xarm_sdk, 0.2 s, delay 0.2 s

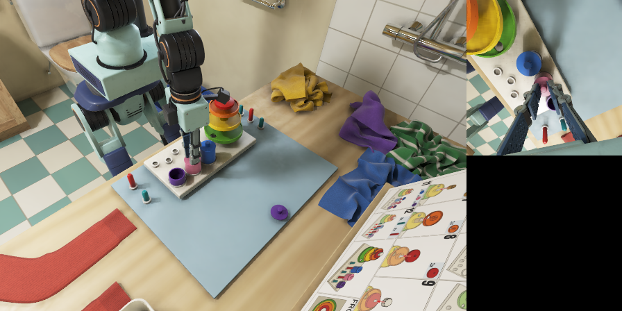R 427 -57 92, 0 1 -100, 97 -22 0, 23. Base. Camera 839 -351 634, -46 50 -74, 70 71 4
arm.set_servo_cartesian([427.5, -56.9, 92.0, -179.9, -0.3, 77.1])
arm.set_gripper_position(141)
base.move(0.0, 0.0, 0.0)

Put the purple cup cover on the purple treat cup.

arm.set_servo_cartesian([466.5, -45.3, 127.5, -179.9, -0.3, 77.1])
arm.set_gripper_position(175)
base.move(-0.2, -0.1, 0.0)
